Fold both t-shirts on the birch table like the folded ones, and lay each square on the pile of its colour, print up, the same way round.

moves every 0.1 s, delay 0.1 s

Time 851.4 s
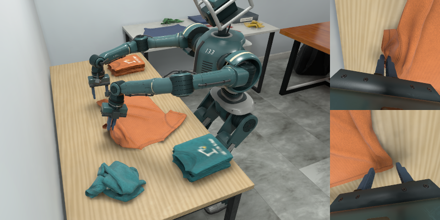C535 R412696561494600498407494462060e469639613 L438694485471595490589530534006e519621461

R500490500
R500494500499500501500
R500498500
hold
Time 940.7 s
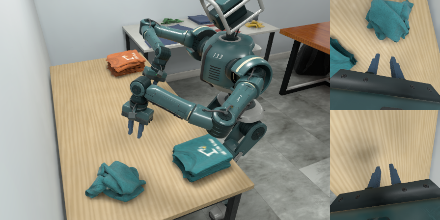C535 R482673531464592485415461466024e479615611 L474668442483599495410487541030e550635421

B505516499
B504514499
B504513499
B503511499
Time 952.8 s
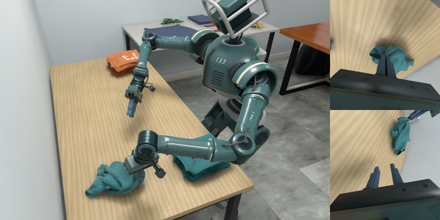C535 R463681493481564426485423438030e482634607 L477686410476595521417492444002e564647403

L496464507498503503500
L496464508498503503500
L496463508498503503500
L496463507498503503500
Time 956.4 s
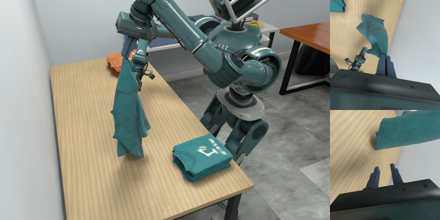C535 R463663493481564426485423438030e482616607 L471584445457590511413463467002e547583417

R500499500 L500499500
R499498500e500498500 L500498500e500498500
R500496500 L500496500e500496500
R500496500 L500496500e500496500
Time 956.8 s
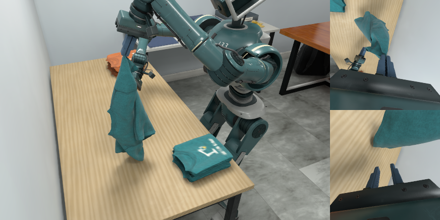C535 R463663493481564426485423438030e482616607 L471584445458590511413463466002e547583417

R500496500 L500496500e500497500
R500496500 L500496500e499496500
R500495500 L500496500e499495500
R500495500 L500495500e500495500
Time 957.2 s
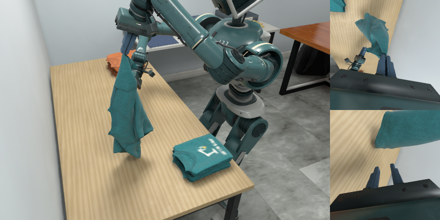C535 R463661493481564426485423438030e482614607 L471582445458590511413463466002e547581417

R500496500 L500495500e500495500
R500496500 L500495500e500495500
R500496500 L500495500e500496500
R500496500 L500496500e500497500
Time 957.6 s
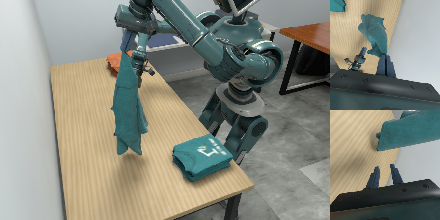C535 R463659493481564426485423438030e482612607 L471580445458590511413463466002e547579417

R500497500 L500497500e500497500
R500498500
R500499500 L500498500
R500499500
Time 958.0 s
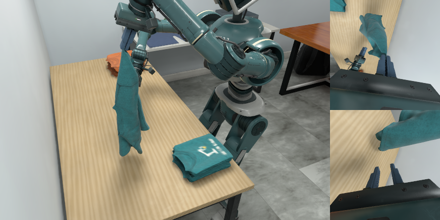C535 R463658493481564426485423438030e482611607 L471579445457590511413463466002e547578417

hold
hold
hold
hold
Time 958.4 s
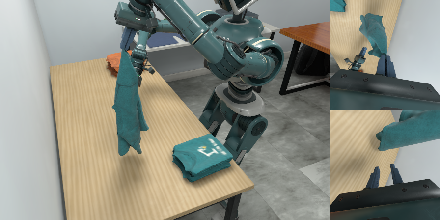C535 R463657493481564426485423438030e482611607 L471578445457590511413463466002e547578417

hold
hold
hold
hold
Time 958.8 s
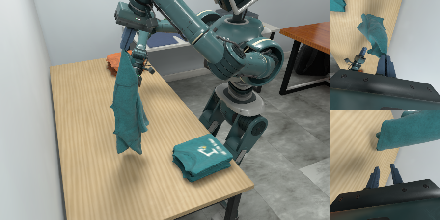C535 R463657493481564426485423438030e482611607 L471578445457590511413463466002e547578417

hold
hold
hold
hold
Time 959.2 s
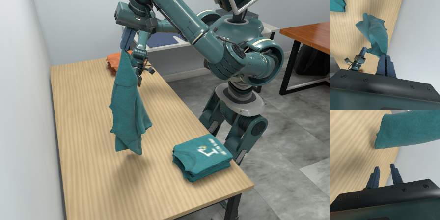C535 R463657493481564426485423438030e482611607 L471578445457590511413463466002e547578417

hold
hold
hold
hold
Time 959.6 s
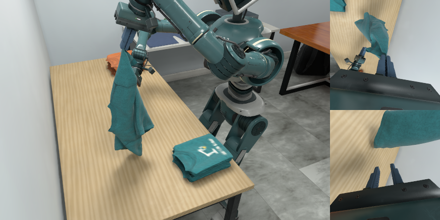C535 R463657493481564426485423438030e482611607 L471578445457590511413463466002e547578417

hold
hold
hold
hold
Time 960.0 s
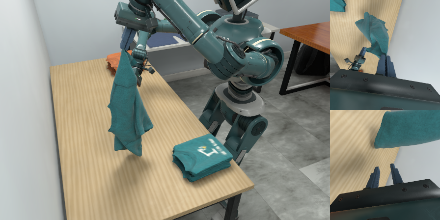C535 R463657493481564426485423438030e482611607 L471578445457590511413463466002e547578417

hold
hold
hold
hold
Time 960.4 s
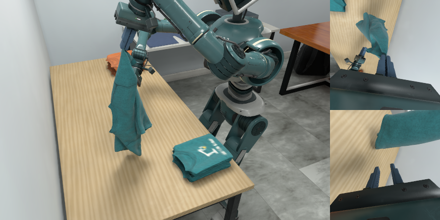C535 R463657493481564426485423438030e482611607 L471578445457590511413463466002e547578417

hold
hold
hold
hold
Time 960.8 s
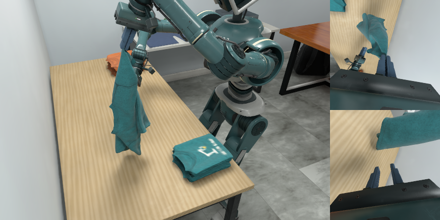C535 R463657493481564426485423438030e482611607 L471578445457590511413463466002e547578417

hold
hold
hold
hold
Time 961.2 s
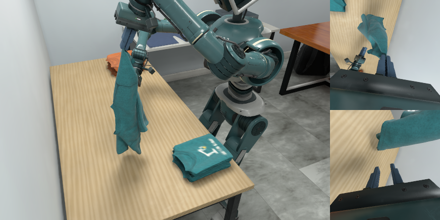C535 R463657493481564426485423438030e482611607 L471578445457590511413463466002e547578417

hold
hold
hold
hold
